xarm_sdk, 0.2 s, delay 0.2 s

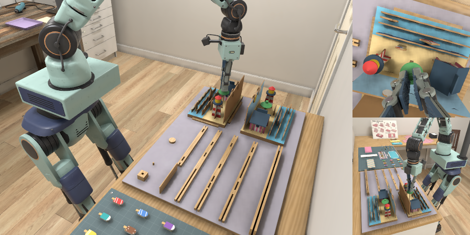R 457 331 130, 1 -1 -100, -50 87 -2, 8. Base. Camera 718 -564 662, -37 71 -60, 88 47 1
arm.set_servo_cartesian([457.4, 331.3, 129.9, -179.0, 0.2, -149.9])
arm.set_gripper_position(51)
base.move(0.0, 0.0, 0.0)

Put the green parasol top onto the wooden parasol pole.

arm.set_servo_cartesian([457.7, 330.4, 126.1, -179.0, 0.2, -149.9])
arm.set_gripper_position(0)
